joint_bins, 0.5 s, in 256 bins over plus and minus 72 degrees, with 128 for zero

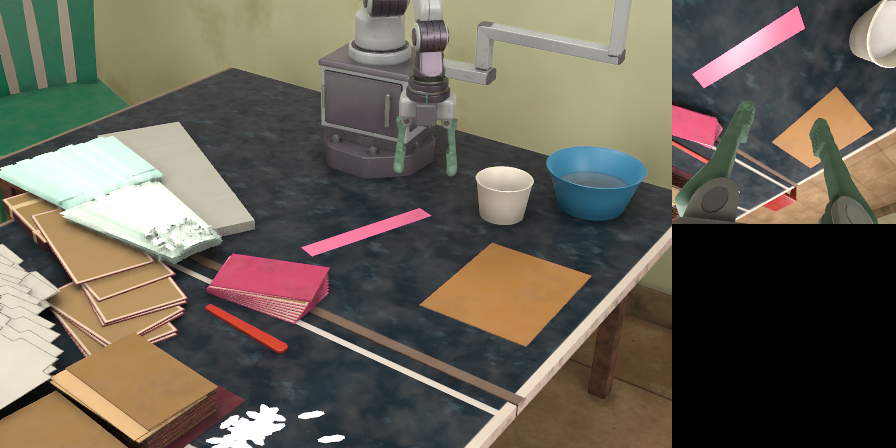R joints -39 36 114 0 30 17, 305 247 672, 0 0 -100, -37 93 0, 70. Camera 1573 822 1333, -75 -44 -49, -50 86 -1

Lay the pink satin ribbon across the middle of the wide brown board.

149 139 132 128 113 73 144
